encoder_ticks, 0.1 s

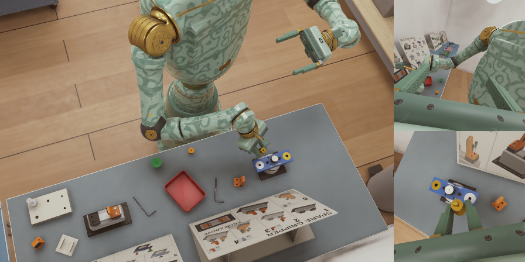R joints 24 26 -41 115 51 -101 -108, 452 -118 1027, 50 18 -85, 18 -98 -10, 23. L joints 39 40 -32 114 -71 84 -78, 326 65 1300, -37 -93 -7, -93 36 9, 110. Torso joints 496. Base. Camera 585 -659 2288, -25 31 -92, 69 72 5
2320,2340,1579,3359,2633,897,814,23,2494,2499,1680,3344,1236,3001,1165,110,496,0,0,2048

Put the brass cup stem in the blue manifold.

2378,2288,1521,3262,2559,1018,690,0,2494,2499,1680,3344,1236,3001,1166,110,495,0,0,2048
